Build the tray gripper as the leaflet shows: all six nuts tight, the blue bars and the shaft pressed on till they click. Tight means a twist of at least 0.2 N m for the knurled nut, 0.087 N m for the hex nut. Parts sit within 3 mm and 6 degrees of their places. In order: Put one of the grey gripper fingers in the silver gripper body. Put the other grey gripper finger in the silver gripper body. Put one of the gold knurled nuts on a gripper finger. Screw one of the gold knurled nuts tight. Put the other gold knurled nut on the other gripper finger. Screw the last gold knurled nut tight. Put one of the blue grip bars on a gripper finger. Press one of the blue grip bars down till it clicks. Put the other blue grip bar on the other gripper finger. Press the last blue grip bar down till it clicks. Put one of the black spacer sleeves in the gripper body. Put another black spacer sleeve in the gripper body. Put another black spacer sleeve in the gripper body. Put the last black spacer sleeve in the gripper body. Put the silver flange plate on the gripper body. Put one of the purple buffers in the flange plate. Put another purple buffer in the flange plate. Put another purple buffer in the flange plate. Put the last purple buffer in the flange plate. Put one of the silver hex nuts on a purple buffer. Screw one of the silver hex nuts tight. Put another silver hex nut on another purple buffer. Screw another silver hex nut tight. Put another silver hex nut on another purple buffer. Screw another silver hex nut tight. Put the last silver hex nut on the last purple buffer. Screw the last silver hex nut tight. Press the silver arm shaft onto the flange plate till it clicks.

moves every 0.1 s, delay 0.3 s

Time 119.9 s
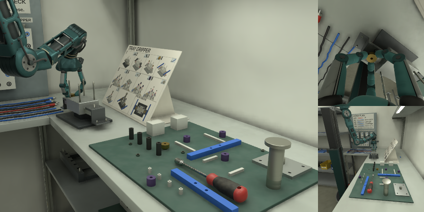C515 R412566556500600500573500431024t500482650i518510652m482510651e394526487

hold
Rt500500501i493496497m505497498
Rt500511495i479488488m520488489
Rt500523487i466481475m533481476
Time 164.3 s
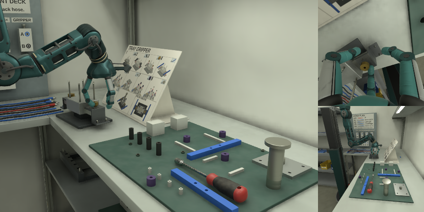C515 R450566516500600500464500407060t500462652i533519652m466519652e389529470

R500500512m503498500
R503500510m504498500
R505500508m505497500
R507500506m507496499
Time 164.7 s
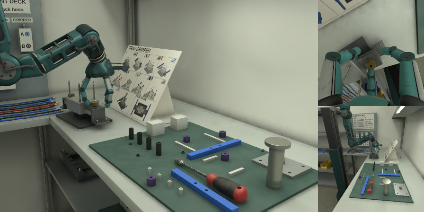C515 R449566521500600500464500407064t500462652i533519652m461522653e389529471

R509500505m508495499
R512500503m509495498
R514500500m510494498
R516500497m511493498
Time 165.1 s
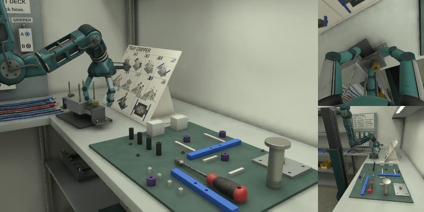C515 R450566524500600500464500407065t500462652i533519652m461523653e392529472

R516500493m512493498
R513500490m507496499
R508500489m499500500
R503500489m496503501
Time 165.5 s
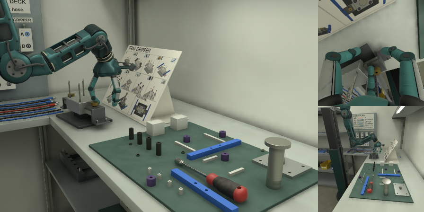C515 R456566525500600500463500407059t500462652i533519652m468518652e395528474

R498500489m495503501
R493500489
R490501490
R487501493m496503501
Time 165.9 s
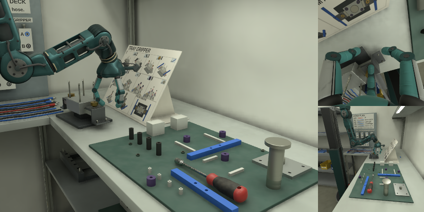C515 R458566520500600500464500407058t500462652i533519652m470518652e397528474

R486501496m495503501
R486501499m494504501
R488501502m493504501
R490501505m493504501
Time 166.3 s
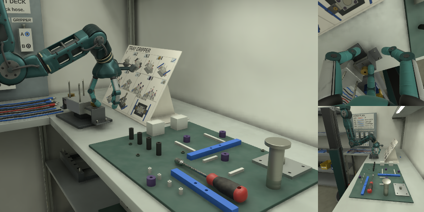C515 R455566516501600500464500407057t500462652i533519652m471517652e393528472

R491501508m493504501
R493500511
R494500511
R491500507m501499500
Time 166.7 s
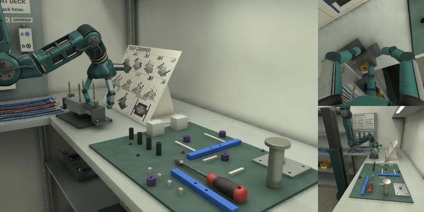C515 R451566516500600500464500407061t500462652i533519652m466520652e389529470

R487500501m503499500
R490500498m504498499
R496500498m504498499
hold
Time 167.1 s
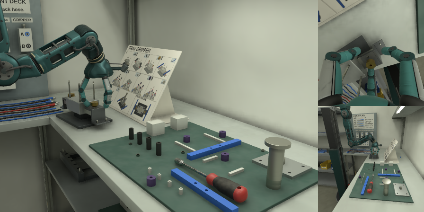C515 R447566520500600500464500407064t500462652i533519652m462522653e388529470

Rm502499500
R501500501
R505500502
R510499503
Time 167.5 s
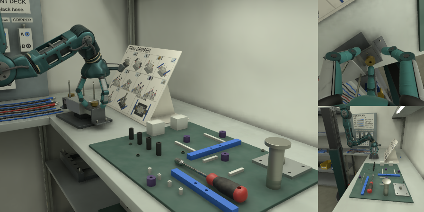C515 R445566519500600500464500407061t500462652i533519652m466520652e386529469

R509499506
R506500509
R505500510
R506500510m504498499
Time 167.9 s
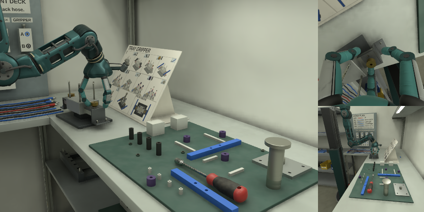C515 R448566520500600500464500407061t500462652i533519652m465520653e388529470

R507500508m506497499
R509500505m507496499
R512500503m508496499
R514500501m508495499
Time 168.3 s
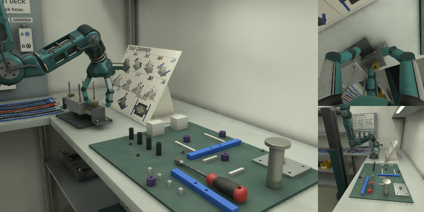C515 R449566524500600500464500407063t500462652i533519652m462522653e391529472

R516500498m509495498
R516500494500499499500m509495498
R512500491m504497499
R508500489m500500501
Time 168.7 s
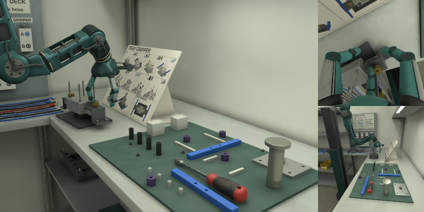C515 R454566525500600500464500407061t500462652i533519652m466520653e394528474

R502500489m497502501
R498500488m496502501
R493500489m496502501
R490501490m495503501
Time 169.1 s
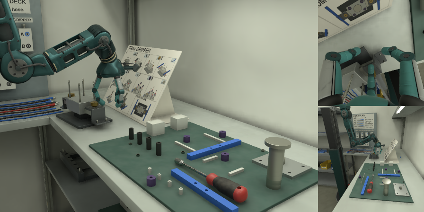C515 R458566522500600500464500407057t500462652i533519652m471517652e397528474

R487501493m493504501
R485501496m492505501
R485502499m490506501
R487501503m489506502
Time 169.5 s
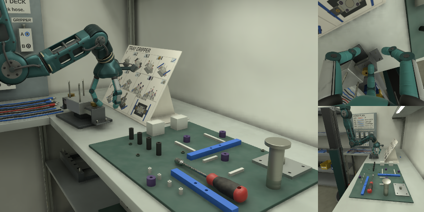C515 R456566517501600500464501407056t500462652i533519652m472516651e394528472

R489501506m490506502
R492500508
R494500510
R495500509m502499500
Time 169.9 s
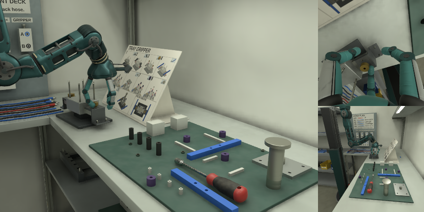C515 R451566516501600500465500406061t500462652i533519652m465520652e390529470

R491500504m505497499
R487500500m506497499
R489500498
hold
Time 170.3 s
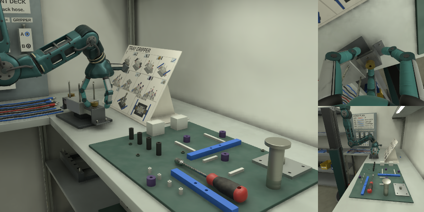C515 R448566520501600500464500407064t500462652i533519652m461522653e389529470

hold
hold
hold
hold
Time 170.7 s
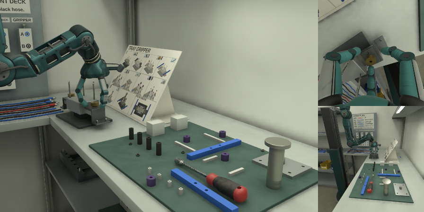C515 R445566520501600500464501407060t500462652i533519652m466520652e386529468

R505500501
R510500503
R510500507
R506500511
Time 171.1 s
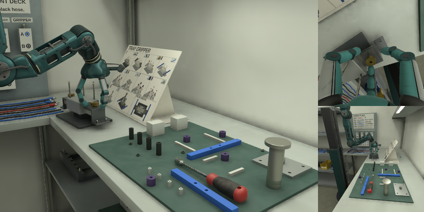C515 R445566520501600500464500407060t500462652i533519652m466519652e386529468

R505500512
R506500510m503498500
R508499508
R509500505m505497499
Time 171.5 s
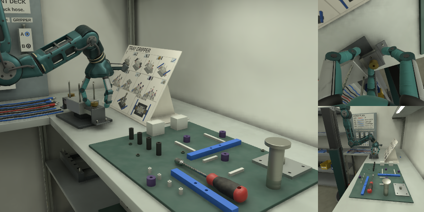C515 R448566523500600500464500407062t500462652i533519652m464521653e389529471

R511500503
R513500501
R514500498
R514500495m502499500
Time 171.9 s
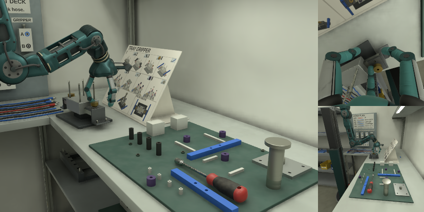C515 R451566526500600500464500407060t500462652i533519652m466520653e393528473

R512500491
R509500487m500500501
R503500486m499501500
R498500485m498501500
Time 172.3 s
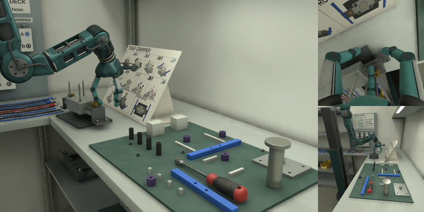C515 R457566525500600500464500407058t500462652i533519652m469518652e396528475

R493500487
R489500490m497502500
R487501493m496502501
R486501495m494503501
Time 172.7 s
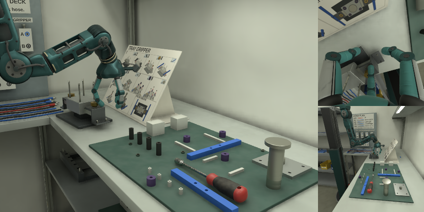C515 R458566519501600500464501407058t500462652i533519652m469518652e396528473

R486501498m493504502
R487501502m493504502
R489501505m494503501
R490500508
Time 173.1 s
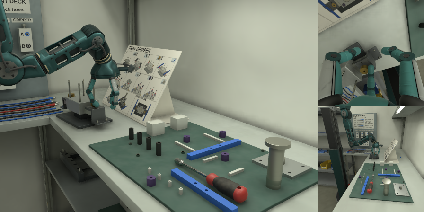C515 R454566516501600500464501407058t500462652i533519652m470517652e392529471

R492500511
R494500512
R492500506m502499500
R490500501m503498500
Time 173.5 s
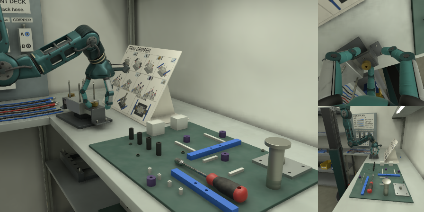C515 R449566518500600500465500406063t500462652i533519652m463521653e388529470

R492500498
Rm502499500
hold
hold
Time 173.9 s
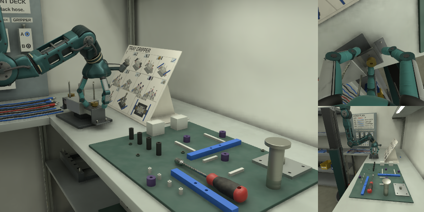C515 R446566520501600500464500407061t500462652i533519652m465520653e387529469

R498501500t500502500i498499500m503498499
R495501499t500508500i493496500m508496499
R493501499t500511500i490494500m511494500
R493501499500499500500t500511500i490494500m510494500
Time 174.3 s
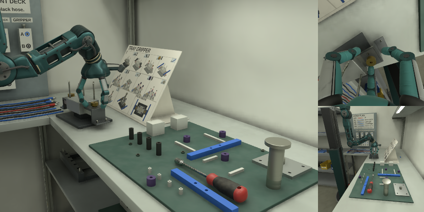C515 R445566520501600500464500407061t500462652i533519652m466520653e386529469

R496501499500495500500t500503499i496498499m503498499
R499502500500490500500t500513495i483490493m516491493
R501501500500487500500t500524488i470483482m529483482
R501500500500486500500t500532483i463479473m536479474
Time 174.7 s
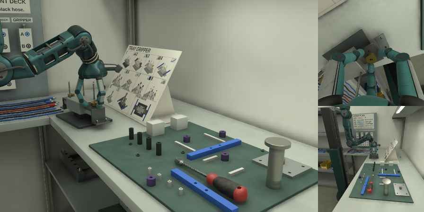C515 R443567519501600500466500406038t500473652i524514652m476514652e384529467

R500499501500487500500t500522488i471483478m528484480
R500499501500488500500t500519490i475486483m524486485
Rt500518491i477487485m521488487
R500499501500497500500t500516492i479488487m520489488
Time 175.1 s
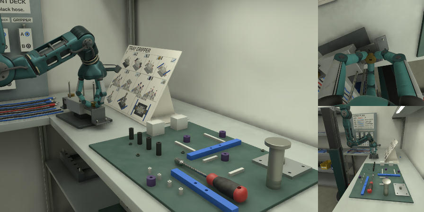C515 R443567519500600500483500401019t500482649i515509649m485509648e385529468

Rt500513494i483490490m516491491
Ri482489489m517490490
Rt500516492i479488487m519489488
Rt500524486i471483477m528484479
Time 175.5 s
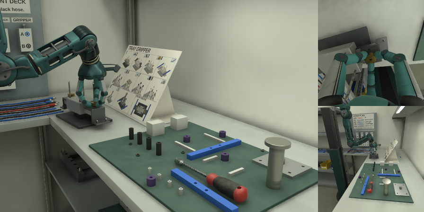C515 R443567519501600500492500400020t500481649i516509649m485509649e387529469

Rt500525485i470482476m529483477
hold
R500500501500501500500
hold
R500499501500503500500
R500499501500515500500
R500500501500529500500
R500499501500537500500
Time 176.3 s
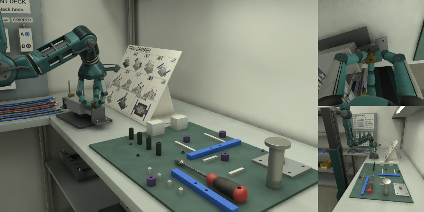C515 R443567519501600500491500400019t500482649i515509649m485508649e387529469

R500499501501536500500
R501499501501523499500
R501499501500510499500
hold
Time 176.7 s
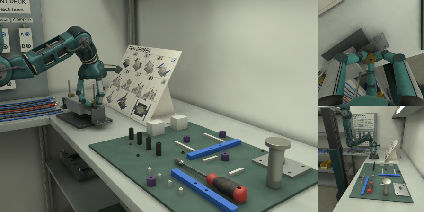C515 R442567519500600500458500409019t500482649i515509649m485508649e384529467

R501499501500500500500
hold
hold
Rt500522487i472483479m527484480
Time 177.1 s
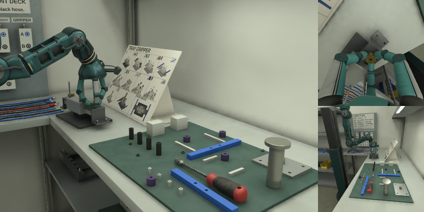C515 R442567519500600500440501420019t500482649i515509649m485508649e382529466

Rt500518490i477486484m522487485
Rt500515492i481488487m518489488
R501499501500497500500t500513494i483490490m516491491
R501500501500484500500t500512495i485491491m514492492
R501500501500470500500t500511495i486491492m513492493
R501500501500462500500t500510495i487492492m512493493
R501500501500463500500t500509496i489493494m510494494
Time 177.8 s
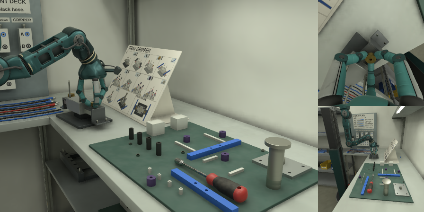C515 R442567519500600501441501419020t500481649i516509649m485509649e382529466

R501500501500475500500t500508497i490493495m509494495
Rt500507497i490493495
R500500501i491494495m509494495
Rt500506497i492494495m508495496
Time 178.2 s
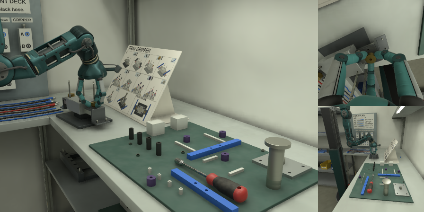C515 R443567519500600500483500402020t500481650i516509650m485509649e386529468

Rt500509496i488492493m511493494
Rt500519490i477486484m523487485
Rt500525485i470482476m530483477
Rt500525484i470482476m530483476
Ri470482476
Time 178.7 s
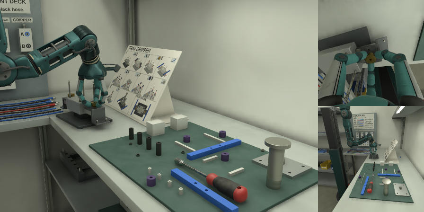C515 R443567519500600500491500400021t500481650i516509650m484509649e387529469

hold
R500499501500503500500m529483477
R500499501500515500500
R500500501500529500500
R500500501500537499500
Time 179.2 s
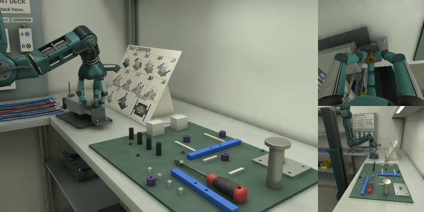C515 R443567519500600500491500400019t500482649i515509649m485508649e387529469

R500499501500536499500
R501499502500523499500
hold
R501499501
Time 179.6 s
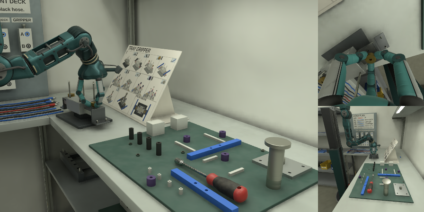C515 R442567519500600500458500409019t500482649i515509649m485508649e384529467

R501499501501500500500
Ri471482477
hold
Rt500523487i473483480m527484480
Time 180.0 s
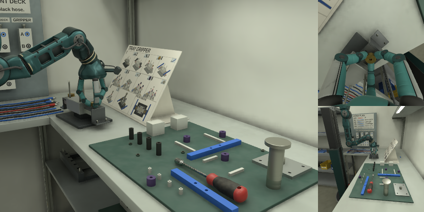C515 R442567519500600500440500420019t500482649i515509649m485508649e382529466

Rt500518490i479486485m521487485
Rt500515493i482488489m518489489
R501500501499499500500t500512494i485490491m515491491
R501500501499496500500t500511495i487491493m513492493
R501500501500484500500t500510496i489492494m511493494
R501500501500471500500t500508496i491493495m509494495
R501500501500463500500t500507496i492494495m508495495
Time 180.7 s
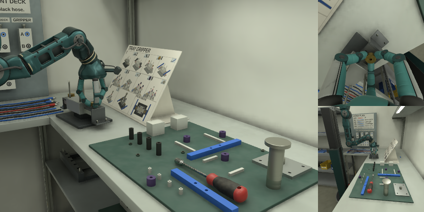C515 R442567519500600500440500420020t500481650i516509650m485509649e382529466

R501500501500462500500t500506497i494495496m507496496
R501500501500475500500i494495497m506496497
R500500501500489500500t500507497i492494496m508494496
Rt500509496i490492494m511493494
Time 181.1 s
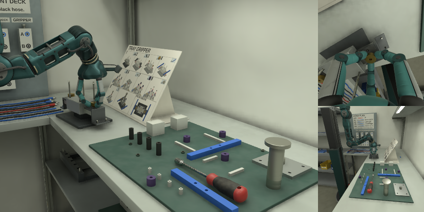C515 R443567519500600500476500403021t500481650i516509650m485509649e385529468

Ri489492494m511493494
Rt500512494i485490491m515491491
Rt500522487i474484481m526485481
Rt500525485i471481477m529483477
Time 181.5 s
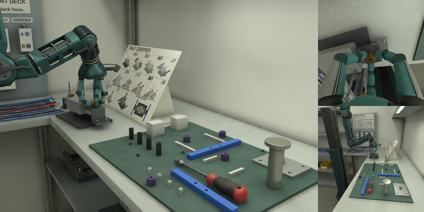C515 R443567519500600500491500400021t500481650i516509650m485509649e387529469

R500500501500500500500t500525485i471482477m529483477
Ri471482477m529483477
Rt500525484i472482477
R500499502501502500500i472482477
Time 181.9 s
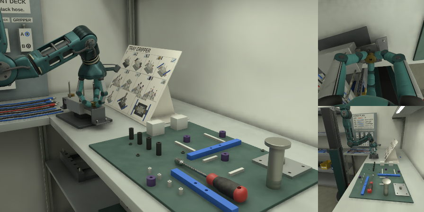C515 R443567519500600500491500400019t500481649i515509649m485508649e387529469

R500499502501515500500i472482477
R500499502500529500500t500525485i471482478
R500499502500536500500i472482478
R501499502500535499500i472482478
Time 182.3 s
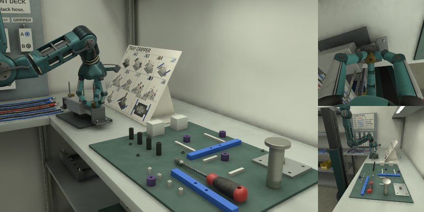C515 R443567519500600500487500401019t500481649i515509649m485508649e387529469

R501499502501523499500i472482478
R501499502501510499500i472482478
Ri472482478
Ri472482478
